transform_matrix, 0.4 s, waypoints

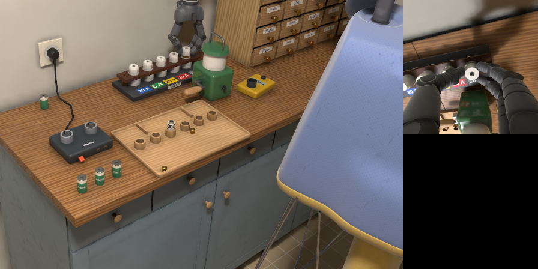R 769 -281 956, 0 1 -100, -51 -86 -1, 23, tips 0 -23 176, 15 22 178, -15 23 178. Camera -201 1221 1817, 41 -71 -57, -83 -55 9
matrix: 0.863 -0.505 0.003 0.769 -0.505 -0.863 0.005 -0.281 0.000 -0.006 -1.000 0.956; gripper: 0.023; thumb: 0.000 -0.023 0.176; index: 0.015 0.022 0.178; middle: -0.015 0.023 0.178

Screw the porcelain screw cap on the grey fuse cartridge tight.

matrix: 0.209 -0.978 0.005 0.770 -0.978 -0.209 0.005 -0.283 -0.004 -0.006 -1.000 0.956; gripper: 0.008; thumb: 0.000 -0.006 0.169; index: 0.015 0.010 0.174; middle: -0.015 0.010 0.174
